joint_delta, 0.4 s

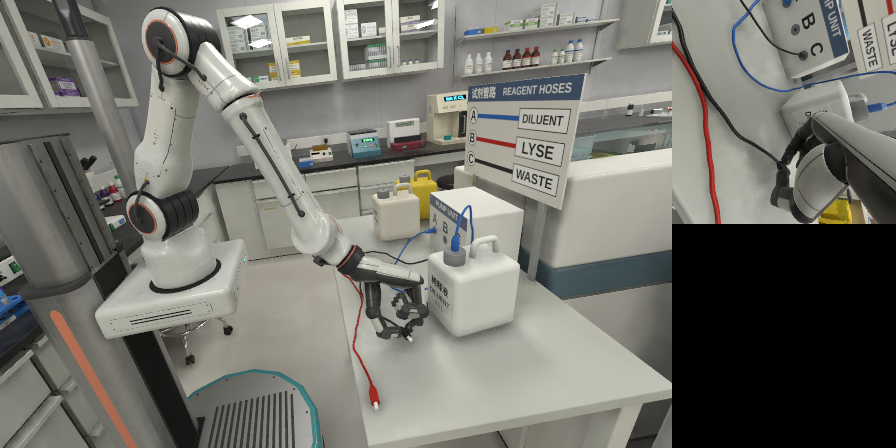R joints 27 24 132 -5 -25 -30, 549 -252 19, 10 -48 -87, 98 21 -1, 2, tips 24 49 154, 26 82 157, 9 63 96, -14 58 86, -30 57 77. Torso joints 519. Base. Camera 370 -725 495, 11 92 -38, 98 -17 -11

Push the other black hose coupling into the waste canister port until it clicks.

R500435510470547583499t501508497i501493496m500500496r500501496l500501498 B500500500
